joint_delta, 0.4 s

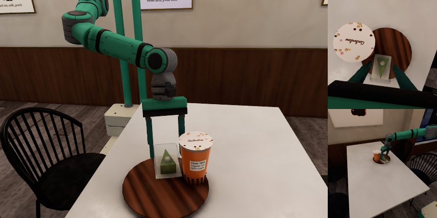R joints -11 81 -97 57 -107 70 56, 713 484 827, 25 8 -96, 28 -96 0, 80. Camera 1274 594 1249, -88 -18 -43, -18 98 -3

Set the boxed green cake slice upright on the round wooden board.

R484473488473489474498490
